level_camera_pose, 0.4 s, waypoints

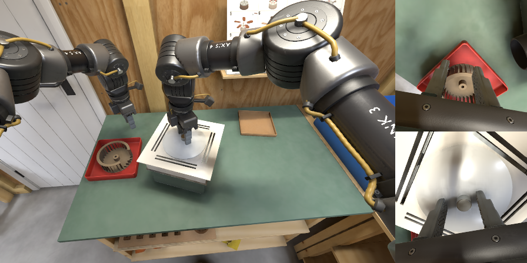R -46 461 410, 0 100 1, 49 1 -87, 46. L -276 513 528, 0 100 0, 62 0 -79, 37. Base. Head 0 47. Camera 649, 0 73 68, 100 0 0
R489615353500600501549501413046 L431628382500600500562500421037 B500500500 E500500

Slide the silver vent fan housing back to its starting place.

R489610352500600501548501412046 L432626378500600500578500437000
